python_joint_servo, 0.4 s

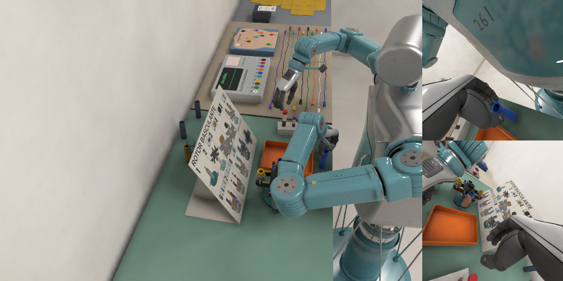R joints 71 69 -53 131 86 -67 6, 418 -202 179, 1 2 -100, 60 80 2, 32, tips 15 24 124, 24 70 125, 6 70 125. L joints 80 15 -86 120 87 -62 -22, 249 -69 90, -2 -3 -100, 54 84 -3, 27, tips 15 -26 124, 23 -68 125, 7 -68 125. Torso joints 269. Base. Camera 376 916 1020, 22 -70 -68, -97 -25 -6
right.servo_j([1.243, 1.198, -0.920, 2.281, 1.496, -1.167, 0.110])
right.gripper.move(0.032)
right.move_thumb(0.015, 0.024, 0.124)
right.move_index(0.024, 0.070, 0.125)
right.move_middle(0.006, 0.070, 0.125)
left.servo_j([1.391, 0.264, -1.502, 2.100, 1.515, -1.074, -0.385])
left.gripper.move(0.027)
left.move_thumb(0.015, -0.026, 0.124)
left.move_index(0.023, -0.068, 0.125)
left.move_middle(0.007, -0.068, 0.125)
torso.move(0.269)
base.move(0.000, 0.000, 0.000)

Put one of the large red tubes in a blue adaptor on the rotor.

right.servo_j([1.088, 1.315, -0.926, 2.142, 1.743, -1.045, -0.462])
right.move_index(0.024, 0.071, 0.125)
left.servo_j([1.389, 0.264, -1.505, 2.100, 1.511, -1.073, -0.384])
left.gripper.move(0.016)
left.move_thumb(0.015, -0.031, 0.124)
left.move_index(0.023, -0.062, 0.125)
left.move_middle(0.007, -0.060, 0.125)
